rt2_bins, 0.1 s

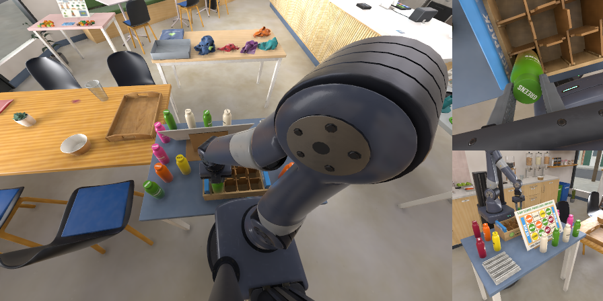R 248 158 1011, 0 0 -100, -3 -100 0, 35. Base. Head -6 57. Camera 9 147 1602, 54 -6 -84, -11 -99 0

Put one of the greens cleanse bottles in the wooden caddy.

0 128 128 123 128 128 128 255 128 128 128 128 128
